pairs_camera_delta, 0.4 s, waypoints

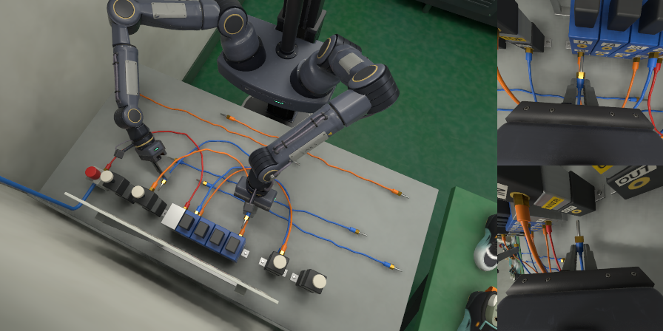R -282 32 1063, 40 81 42, -66 -6 75, 13. L 3 142 960, -17 65 74, -90 -41 15, 13. Base. Camera 1060, 0 -35 -94

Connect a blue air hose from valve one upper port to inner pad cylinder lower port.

R: position x=+8 y=+12 z=+7 rotation rx=+0.0 ry=-0.1 rz=+0.2 grip=-13 | L: position x=-2 y=+9 z=+9 rotation rx=+0.0 ry=-0.1 rz=-0.1 grip=-13 | base forward=+0 left=+0 turn_left=+0.0
